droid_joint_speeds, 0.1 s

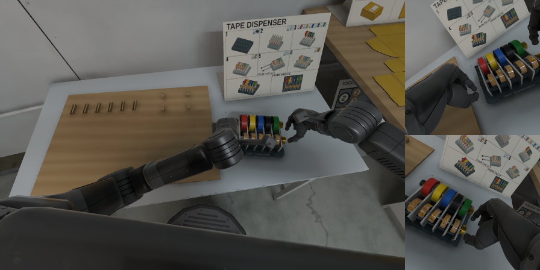R joints 34 62 -47 121 44 -66 53, 420 -244 98, -9 14 -99, 100 5 -9, 21, tips 15 22 124, 15 72 125, 7 44 74, -10 40 66, -21 39 59. L joints 27 7 -61 117 -11 -98 70, 376 -52 92, 10 -18 -98, -99 -12 -8, 0, tips 15 -38 124, 16 -56 125, 6 -43 74, -10 -40 66, -22 -39 59. Torso joints 298. Base. Head 7 58. Camera 76 7 622, 50 7 -86, 12 -99 -1

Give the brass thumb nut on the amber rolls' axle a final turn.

[-0.55, 0.28, 0.09, 0.40, -0.97, 0.57, 0.53, 0.78, 0.000, 0.000, 0.000, 0.000, 0.000, 0.000, 0.000, 0.000, 0.000, 0.000, 0.000, 0.000, 0.000, 0.000, 0.000, 0.53, 0.02, 0.68, -0.57, 1.63, -0.07, 0.02, 1.00, 0.000, 0.000, 0.000, 0.000, 0.000, 0.000, 0.000, 0.000, 0.000, 0.000, 0.000, 0.000, 0.000, 0.000, 0.000, -0.002, 0.000, 0.000, 0.00, 0.00, 0.00]
